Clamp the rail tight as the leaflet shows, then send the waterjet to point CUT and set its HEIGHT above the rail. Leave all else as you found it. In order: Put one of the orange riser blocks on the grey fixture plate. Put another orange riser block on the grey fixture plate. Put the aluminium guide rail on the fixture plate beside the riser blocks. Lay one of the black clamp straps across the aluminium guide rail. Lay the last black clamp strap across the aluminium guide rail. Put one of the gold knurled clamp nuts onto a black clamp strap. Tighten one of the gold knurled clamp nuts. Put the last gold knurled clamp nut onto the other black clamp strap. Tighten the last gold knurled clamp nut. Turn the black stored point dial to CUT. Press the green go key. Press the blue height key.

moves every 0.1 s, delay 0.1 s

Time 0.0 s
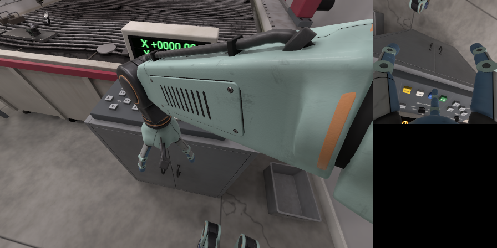C553 R484601301501600500405501532142t500418647i571541647m429541647e540512240 E519553

hold
E510494
E534481
E567462
E599443
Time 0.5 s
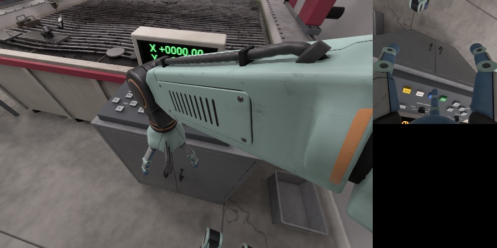C550 R489602301501600500408501539142t500418647i571541647m429541647e541512237 E523550

E620431
E626428
E614435
E586451
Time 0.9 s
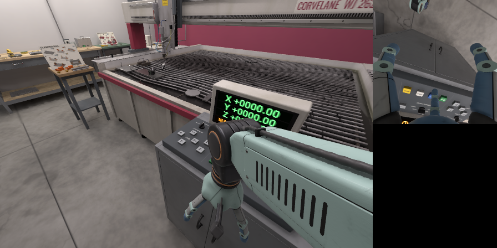C534 R525608295500600500438501579142t500418647i571541647m429541647e539519213 E552534

hold
hold
hold
hold
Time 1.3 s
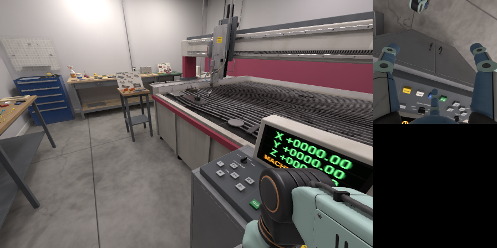C526 R539611286500600500458501591142t500418647i571541647m429541647e535522203 E565526

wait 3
R500499500
R500495500e499495500
R500487500e499487500
R500480500e498481500
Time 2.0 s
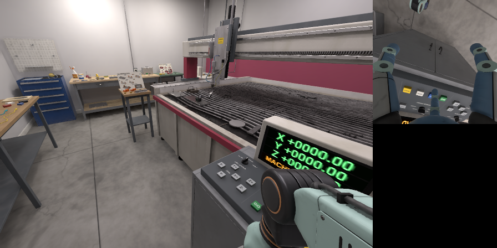C526 R540611286500600499458501591142t500418647i571541647m429541647e535522203 E565526

R501476500e498479499
R501474500e498479499
R500476501e499479499
R500479501e499480500
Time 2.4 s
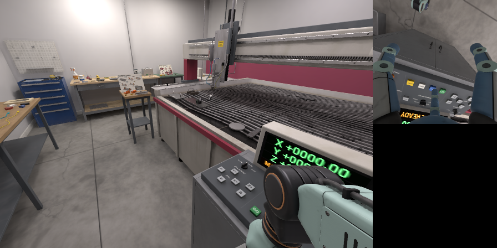C526 R541609286500600500458501591142t500418647i571541647m429541647e535521203 E565526

R500480500e499480500
R500480500e499479500
R500480500e499478501
R500482500e499477501
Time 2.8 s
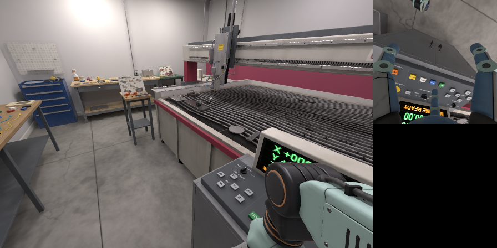C526 R541608287500600500458501591142t500418647i571541647m429541647e535521203 E565526

R500487500e499478503
Re500487502
hold
R499501499
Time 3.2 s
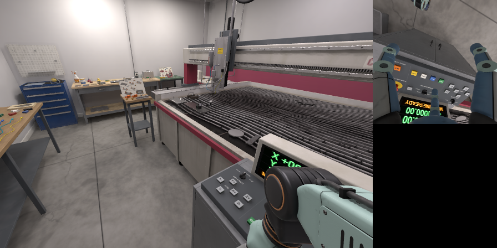C526 R541611287500600500458500591142t500418647i571541647m429541647e534521204 E565526

hold
R500499500
hold
B501502504
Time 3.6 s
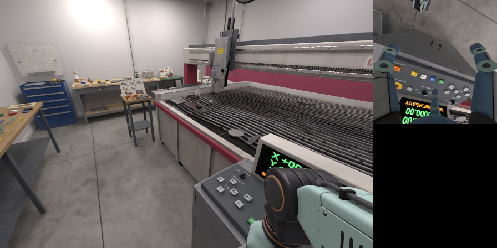C526 R541611287500600500458501591142t500418647i571541647m429541647e535521204 E565526

B501506513
B502510523
B502514533
B503519542
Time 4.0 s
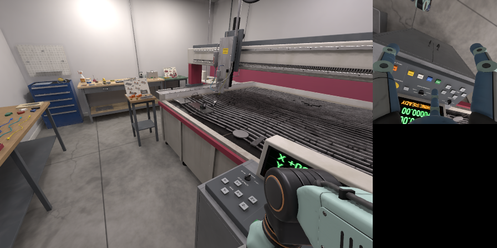C526 R541611287500600500458500591142t500418647i571541647m429541647e535521204 E565526

B503523550
B504526558
B504528565
B504530570
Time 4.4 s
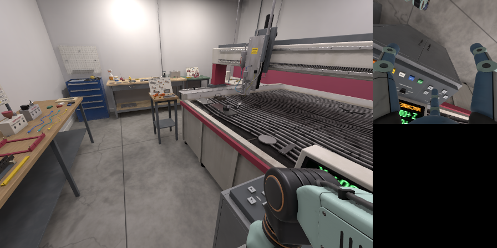C526 R541611287500600500458501591142t500418647i571541647m429541647e534521206 E565526

B504533574
B505534577
B505535579
B504536581
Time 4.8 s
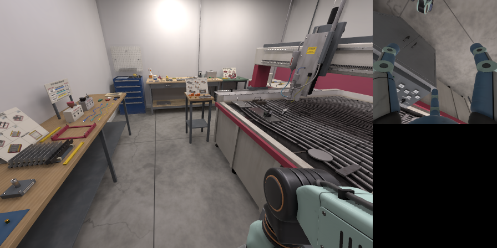C526 R541611287500600499458501591142t500418647i571541647m429541647e535521204 E565526

B504535579
B504534578
B504533576
B504532571
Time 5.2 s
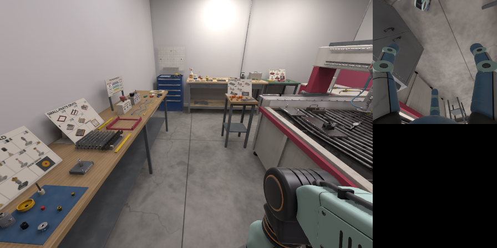C526 R541611287500600499458501591142t500418647i571541647m429541647e535521204 E565526

B504529565
B504526558
B504523551
B503519543
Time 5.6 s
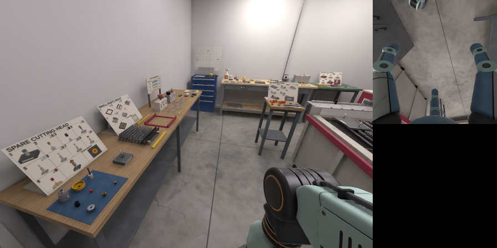C526 R541611287500600499458501591142t500418647i571541647m429541647e535521204 E565526

B502514534
B502510524
B501506514
B501503505
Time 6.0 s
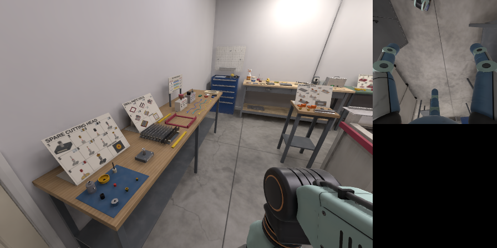C526 R541611287500600499458501591142t500418647i571541647m429541647e535521204 E565526

B504502501
B509504500
B514507500
B519511500
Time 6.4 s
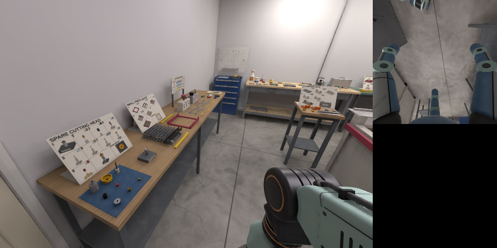C526 R541611287500600500458500591142t500418647i571541647m429541647e535521205 E565526

B524514500
B530516500
B535518500
B539521500
